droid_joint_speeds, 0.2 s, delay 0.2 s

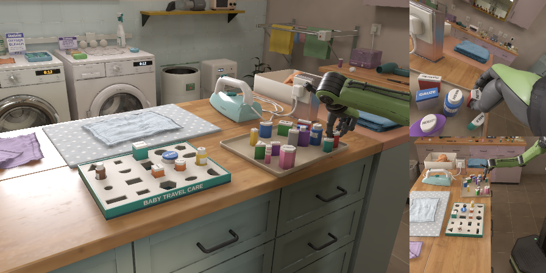R joints 1 44 97 -103 112, 400 -538 50, 17 -17 -97, -36 -93 10, 24, tips 15 26 125, 24 65 126, 6 65 126, -10 40 66. Torso joints 773. Base. Camera 97 532 467, 56 -73 -39, -79 -61 2

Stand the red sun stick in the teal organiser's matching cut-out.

[0.01, 0.05, 0.08, -0.08, -0.01, 0.92, -0.005, -0.010, 0.003, 0.000, 0.000, 0.000, 0.000, 0.000, 0.000, 0.000, 0.000, -0.005, 0.000, 0.000, 0.000, 0.00]
